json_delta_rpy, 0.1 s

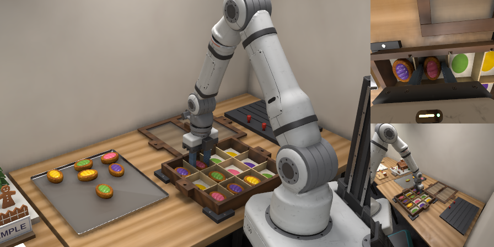R 186 -417 22, 0 0 -100, -92 -38 0, 46. Base. Camera 611 861 869, -25 -85 -46, -96 27 1

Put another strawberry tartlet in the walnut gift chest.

{"arm": {"position": {"x": 0.0, "y": -0.1, "z": 0.4}, "grip": 0.42}}
